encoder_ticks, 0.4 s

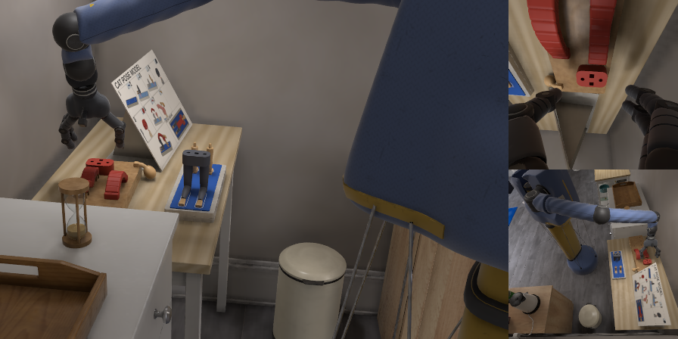R joints 91 -2 -122 52 -74 -2 114, 996 -23 139, 22 -34 -91, 83 55 0, 109, tips 0 -67 177, 15 65 178, -15 65 178. Torso joints 840. Base. Camera -241 1052 801, 50 -76 -41, -82 -57 6
3081,2020,661,2636,1201,2020,3340,109,0,-67,177,15,65,178,-15,65,178,840,0,0,2048

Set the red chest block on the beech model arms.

3080,2017,655,2641,1204,2013,3347,110,0,-67,176,15,65,178,-15,65,178,838,0,0,2048
